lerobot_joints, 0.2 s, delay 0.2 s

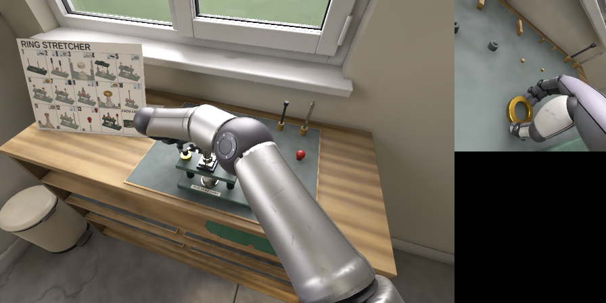R joints 107 -11 41 51 107 84 -59, 596 -1 824, -1 0 -100, 35 -94 0, 37, tips 13 13 105, 20 63 105, 6 62 105, -8 34 52. Torso joints 666. Base. Head -12 49. Camera 128 -17 1337, 65 -14 -75, -21 -98 0
{"j1.pos": 107.5, "j2.pos": -11.0, "j3.pos": 40.7, "j4.pos": 51.1, "j5.pos": 106.6, "j6.pos": 83.6, "j7.pos": -58.6, "grip.pos": 46, "thumb_x.pos": 12.7, "thumb_y.pos": 13.0, "thumb_z.pos": 104.6, "index_x.pos": 19.9, "index_y.pos": 63.5, "index_z.pos": 105.3, "middle_x.pos": 5.5, "middle_y.pos": 62.4, "middle_z.pos": 105.1, "ring_x.pos": -8.2, "ring_y.pos": 33.8, "ring_z.pos": 52.1, "t1.pos": 666.2, "forward.pos": 0.0, "left.pos": 0.0, "turn_left.pos": 0.0, "pan.pos": -12.1, "tilt.pos": 48.5}

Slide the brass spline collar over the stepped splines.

{"j1.pos": 118.4, "j2.pos": -8.3, "j3.pos": 42.6, "j4.pos": 57.6, "j5.pos": 110.6, "j6.pos": 86.6, "j7.pos": -61.8, "grip.pos": 28, "thumb_x.pos": 13.6, "thumb_y.pos": 26.8, "thumb_z.pos": 102.7, "index_x.pos": 18.9, "index_y.pos": 55.6, "index_z.pos": 104.1, "middle_x.pos": 5.5, "middle_y.pos": 55.1, "middle_z.pos": 103.1, "ring_x.pos": -8.2, "ring_y.pos": 33.8, "ring_z.pos": 49.2, "t1.pos": 666.8, "forward.pos": -0.1, "left.pos": -0.1, "turn_left.pos": 0.0, "pan.pos": -12.1, "tilt.pos": 48.5}
